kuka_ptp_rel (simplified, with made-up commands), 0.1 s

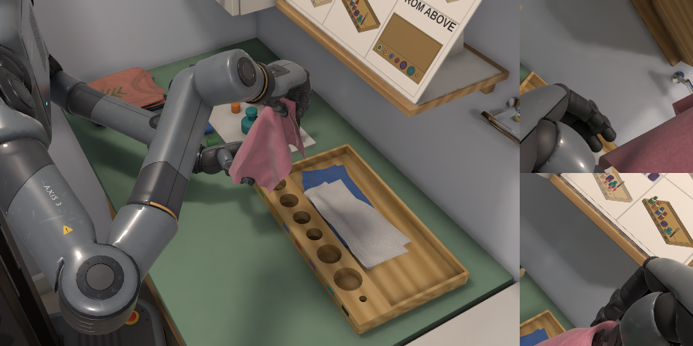R joints 23 64 -28 137 42 -56 36, 533 -118 342, 26 17 -95, 81 51 31, 0, tips 15 38 124, 24 51 125, 6 50 125, -13 48 121. L joints -3 19 -45 104 98 18 3, 494 -70 141, 42 -91 -1, -91 -42 0, 39, tips 17 -19 124, 26 -74 125, 6 -74 125, -15 -75 121. Torso joints 743. Camera 261 -930 991, 19 70 -69, 96 -27 -1

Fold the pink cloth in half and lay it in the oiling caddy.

L: PTP_REL {A1 0.03, A2 0.08, A3 0.11, A4 0.24, A5 0.79, A6 -0.05, A7 -0.72}
L: GRIP(31.5)
L: SET_thumb({thumb_x 0.0, thumb_y -1.3, thumb_z 0.0})
L: SET_index({index_x -0.2, index_y 2.4, index_z 0.0})
L: SET_middle({middle_x 0.0, middle_y 2.4, middle_z 0.0})
L: SET_ring({ring_x 0.2, ring_y 2.3, ring_z 0.0})
